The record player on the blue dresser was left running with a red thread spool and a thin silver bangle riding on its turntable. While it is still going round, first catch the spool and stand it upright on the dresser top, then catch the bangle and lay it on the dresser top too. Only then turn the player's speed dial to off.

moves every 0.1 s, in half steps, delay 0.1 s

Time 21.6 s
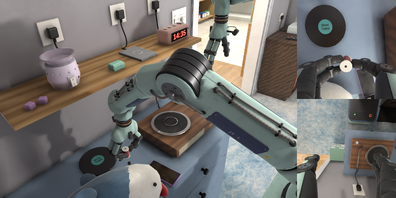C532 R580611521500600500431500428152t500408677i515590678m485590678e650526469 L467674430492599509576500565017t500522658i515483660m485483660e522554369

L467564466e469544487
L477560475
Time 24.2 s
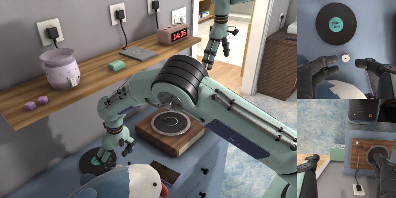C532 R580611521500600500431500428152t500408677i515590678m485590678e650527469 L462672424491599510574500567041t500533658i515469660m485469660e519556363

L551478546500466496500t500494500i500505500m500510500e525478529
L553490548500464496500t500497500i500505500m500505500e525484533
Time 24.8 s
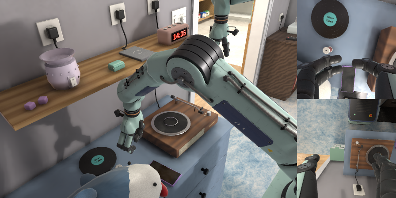C532 R580611521500600500431500428152t500408677i515590678m485590678e650527469 L478667438491599507544497590024t500525658i515479660m485479660e528549373

L553496548500464496500t500499499i500502499m500502499e530492541
L555498548500464496500t500499500i500501500m500501500
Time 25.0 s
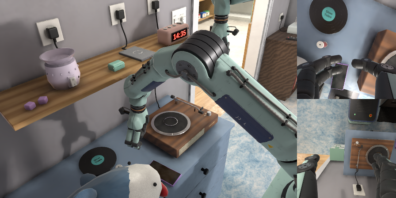C532 R580611521500600500431500428152t500408677i515590678m485590678e650527469 L484666443492599506532496595023t500525658i515479660m485479660e531548377

L555498546500464496500
L555500548500464496500i500499500
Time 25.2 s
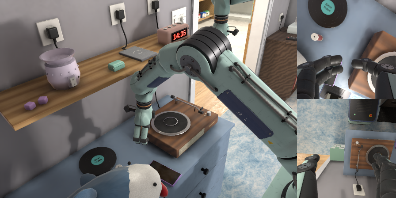C532 R580611521500600500431500428152t500408677i515590678m485590678e650526469 L490666448492600506518496598022t500524658i515480660m485480660e534547382

L555500548498464496500t500498500i500499500m500499500
L557502548498466496500
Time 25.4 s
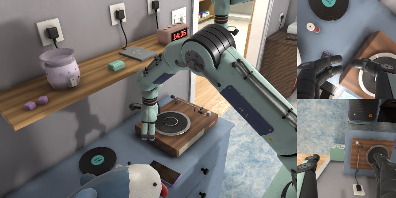C532 R580611521500600500431500428152t500408677i515590678m485590678e650526469 L496666453493600505505496600021t500524658i515480660m485480660e538547386

L557502548498466496500
L557504548499464494500
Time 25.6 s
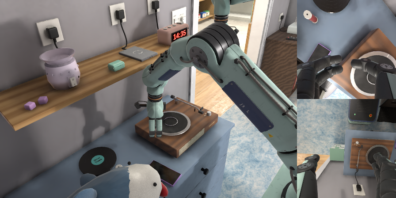C532 R580611521500600500431500428152t500408677i515590678m485590678e650526469 L502666459494600503492496600021t500522658i515479660m485479660e541547391

L555502548499464494500
L557504546499464494500
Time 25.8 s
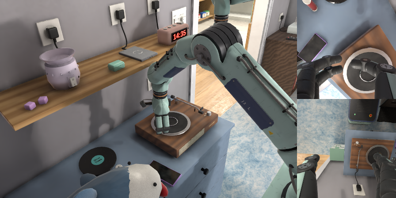C532 R580611521500600500431500428152t500408677i515590678m485590678e650526469 L508667464496600502478498598021t500522658i515479660m485479660e545548396

L555506546498468496500
L551510546498472496500e543518547
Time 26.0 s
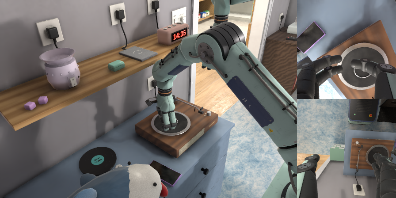C532 R580611521500600500431500428152t500408677i515590678m485590678e650526469 L514667469498600501466499594021t500522658i515479660m485479660e548549400

L544518539498480496500e545520547
L533528534500488498500e540522543
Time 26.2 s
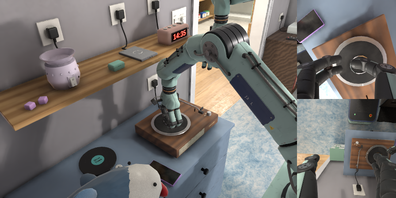C532 R580611521500600500431500428152t500408677i515590678m485590678e650527469 L519669474499600500457500590020t500522658i515479660m485479660e553551405

L521530524e528522535
L514524518e519518524
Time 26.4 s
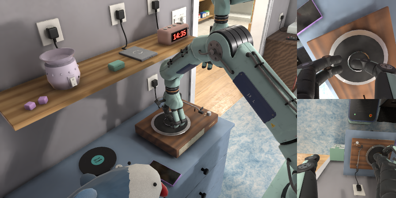C532 R580611521500600500431500428152t500408677i515590678m485590678e650527469 L522672477500600500454500589020t500522658i515479660m485479660e557554410

L509514509e511510513
hold
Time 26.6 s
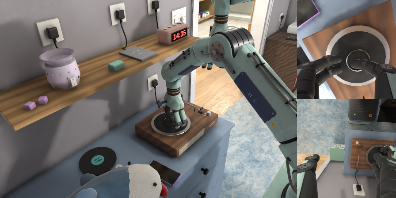C532 R580611521500600500431500428152t500408677i515590678m485590678e650527469 L524674478500600500454500589020t500522658i515479660m485479660e559556413

hold
L500500500
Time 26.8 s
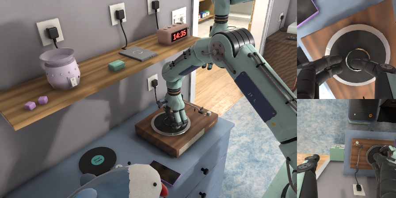C532 R580611521500600500431500428152t500408677i515590678m485590678e650527469 L524674479500600500454500589020t500522658i515479660m485479660e560556413

hold
hold
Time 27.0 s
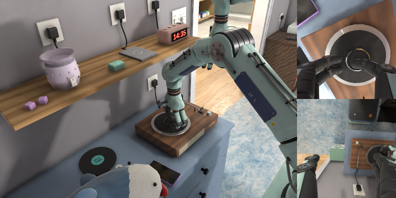C532 R580611521500600500431500428152t500408677i515590678m485590678e650527469 L524674479500600500454500589020t500522658i515479660m485479660e560556413

hold
hold
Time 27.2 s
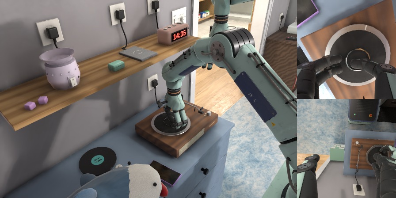C532 R580611521500600500431500428152t500408677i515590678m485590678e650527469 L524674479500600500454500589020t500522658i515479660m485479660e560556413

L500502500
L502506498
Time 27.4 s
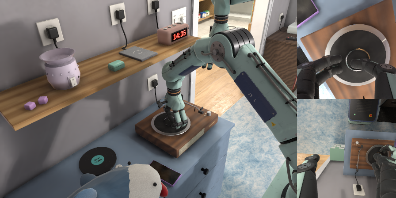C532 R580611521500600500431500428152t500408677i515590678m485590678e650527469 L524674479500600500454500589020t500522658i515479660m485479660e560556413

L502508498e509504509
L500508500e513504509
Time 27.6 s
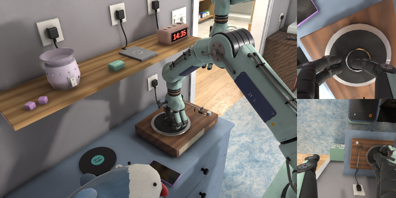C532 R580611521500600500431500428152t500408677i515590678m485590678e650527469 L524675478500600500454500589020t500522658i515479660m485479660e560556413

L500506500e513504509
L500504500e511502507
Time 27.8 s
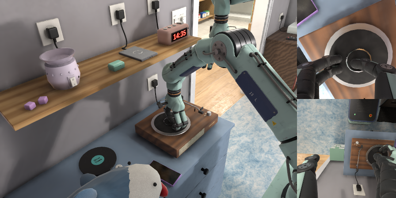C532 R580611521500600500431500428152t500408677i515590678m485590678e650527469 L524676479500600500454500589020t500522658i515479660m485479660e561557415

L500502500e509502507
L500504500e509504507
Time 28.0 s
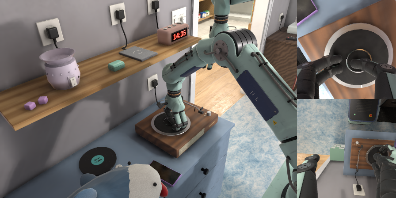C532 R580611521500600500431500428152t500408677i515590678m485590678e650527469 L524676479500600500454500589020t500522658i515479660m485479660e562557415

Le508504505
L500504500
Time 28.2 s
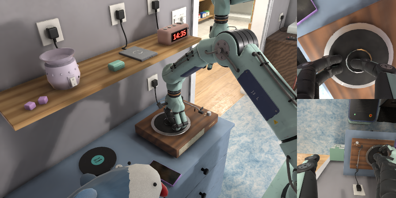C532 R580611521500600500431500428152t500408677i515590678m485590678e650527469 L524677479500600500454500589020t500522658i515480660m485479660e563557416

L500500500
Lt500500501m500500501
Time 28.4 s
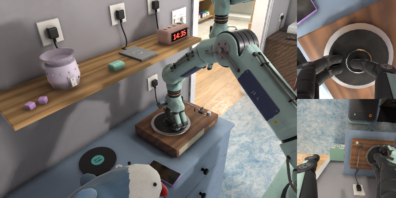C532 R580611521500600500431500428152t500408677i515590678m485590678e650527469 L524677479500600500454500589020t500522658i515480660m485479660e564558416

hold
hold
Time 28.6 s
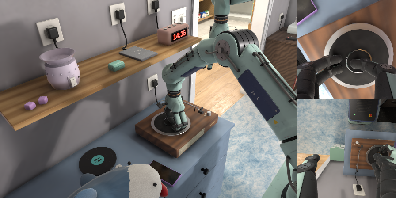C532 R580611521500600500431500428152t500408677i515590678m485590678e650527469 L524677479500600500454500589020t500522658i515480660m485479660e564558416

hold
hold
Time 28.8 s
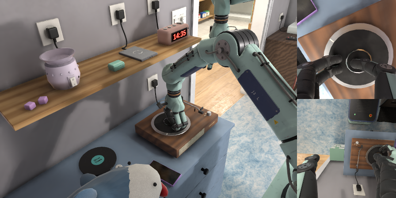C532 R580611521500600500431500428152t500408677i515590678m485590678e650527469 L524677479500600500454500589020t500522659i515479660m485479660e564558416

L502500500t500497500i500503500m500503500
L500498502t500495500i500505500m500505500
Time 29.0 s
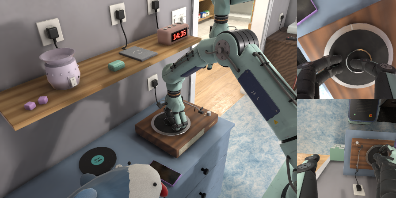C532 R580611521500600500431500428152t500408677i515590678m485590678e650527469 L524677479500600500454500589020t500522659i515479660m485480660e564558416

L500498502m500505500
Lt500496500i500505500m500505500
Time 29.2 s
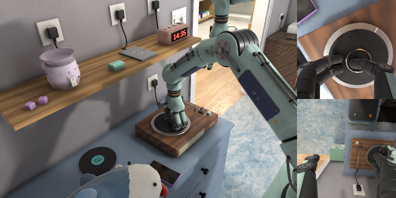C532 R580611521500600500431500428152t500408677i515590678m485590678e650527469 L524676479500600500454500589013t500518659i515482660m485483660e564558416

Lt500497500i500505500m500505500
L500500500t500497500m500505500
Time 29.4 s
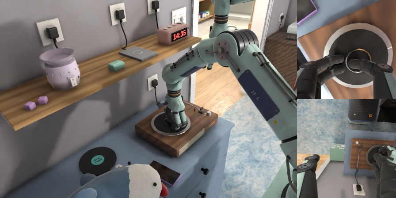C532 R580611521500600500431500428152t500408677i515590678m485590678e650527469 L524676479500600500454500589009t500516659i515485660m485485660e564558416

Lt500496500i500505500m500505500
Lt500496500i500505500m500505500
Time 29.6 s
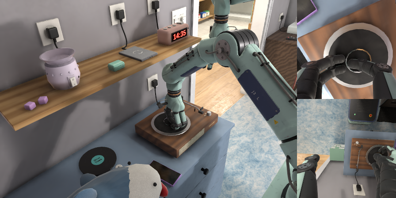C532 R580611521500600500431500428152t500408677i515590678m485590678e650527469 L524676479500600500454500589004t500515659i515488660m485488660e564558416

Lt500496500i500505500m500505500
Lt500496500m500503500
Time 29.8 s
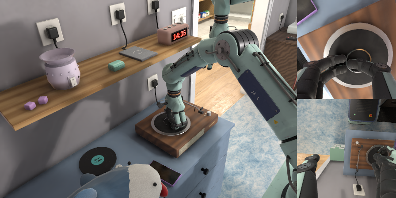C532 R580611521500600500431500428152t500408677i515590678m485590678e650527469 L524676479500600500454500589000t500512659i515491660m485491660e564558416

Lt500499499i500501500m500501499
Lt500498497i500502498m500502498
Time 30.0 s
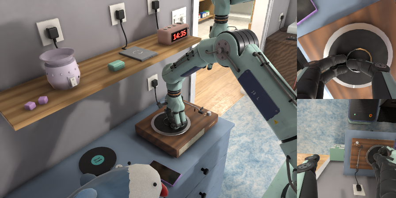C532 R580611521500600500431500428152t500408677i515590678m485590678e650527469 L524676479500600500454500589000t500511660i515491661m485492661e564558416

Lt500496496i500504497m500503497
Lm500503498
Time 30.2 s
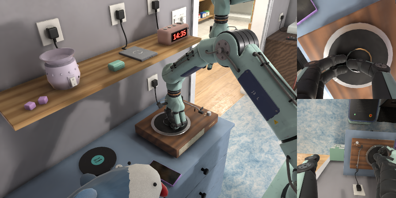C532 R580611521500600500431500428152t500408677i515590678m485590678e650527469 L524676479500600500454500589000t500512659i515491660m485493660e564558416

Lt500495497
hold
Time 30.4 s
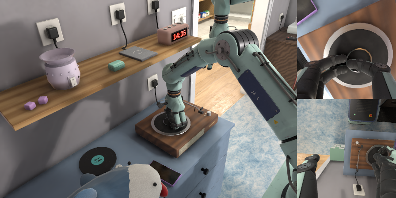C532 R580611521500600500431500428152t500408677i515590678m485590678e650527469 L524676479500600500454500589000t500512658i515491660m485493660e564558416

Rt500504500i500497500m500497500 L500496500
Rt500507500i500493500m500493500 L500486498m500503499
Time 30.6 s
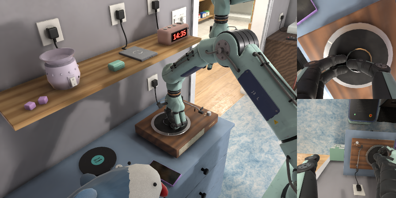C532 R580611521500600500431500428152t500408677i515590678m485590678e650527469 L524676479500600500454500589000t500512659i515491660m485493660e564558416

Rt500510500i500490500m500490500 L502470496
Rt500510500i500489500m500489500 L507456491
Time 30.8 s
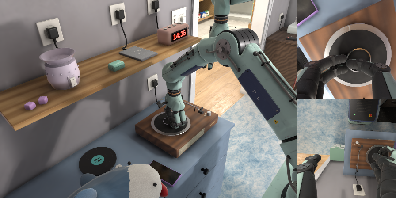C532 R580611521500600500431500428149t500414677i515585679m485585679e650527469 L524675479500600500454500589000t500512659i515492660m485493660e564557416

Rt500509500i500490500m500490500 L496454477500508500500
Rt500507500i500490500m500490500 L476466463500520502500
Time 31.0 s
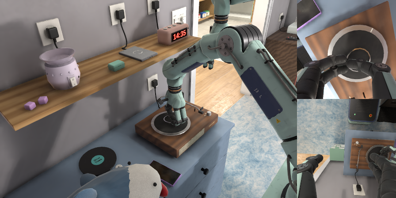C532 R580611521500600500431500428135t500420677i515578679m485578679e650527469 L525670477500600500454500589000t500512659i515492660m485493660e565554414

Rt500506499i500490499m500490499 L459482453502530502500
Rt500506499i500490499m500490499 L449494450502534502500
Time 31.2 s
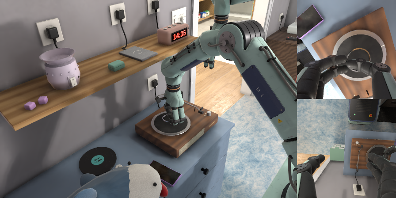C532 R580611521500600500431500428125t500425677i515572679m485572679e650527469 L521666473499600501463499593000t500512659i515492660m485493660e564550411

Rt500506500i500489500m500489500 L445498448500536502500
Rt500508500i500489500m500489500 L445500448500538502500
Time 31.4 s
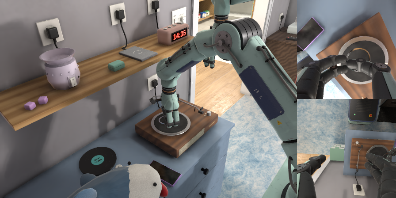C532 R580611521500600500431500428115t500428676i515565678m485565678e650527469 L516666468498600502475498597000t500512659i515492660m485493660e560548407

R498506498500498500500t500508500i500489500m500489500 L443502450502536504500e452488457
R497514494500496500500t500509500i500488500m500488500 L441506447502536504500
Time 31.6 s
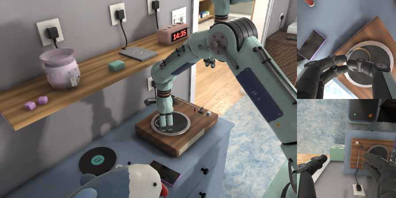C532 R580611521500600500431500428104t500433677i515559678m485559678e650527469 L510666462498600502489498599000t500512659i515492660m485493660e556546403

R494528485502490502500t500508500i500488500m500488500 L437510447502536504500
R492546477504482504500t500509500i500488500m500488500 L433514446502536504500
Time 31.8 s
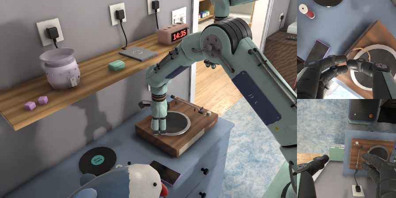C532 R580613521500600500432500426092t500438677i515552678m485552678e650527469 L503667457496600503502497600000t500512659i515492660m485493660e551545398

R489562469503476506500t500509500i500488500m500488500 L431520448502536502500
R486572464503472506500t500509500i500488500m500488500 L427526450500536502500
